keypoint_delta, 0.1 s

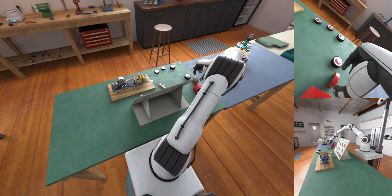R 437 645 739, 0 100 0, -41 0 91, 34, tips 21 28 176, 21 105 178, 9 62 105, -14 57 94, -30 56 85. Base. Camera 733, 0 79 61, 100 0 0

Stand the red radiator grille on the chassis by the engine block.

R498500500502499496498499504t500500500i500499500m500500500r500500500l501500499 B500500500
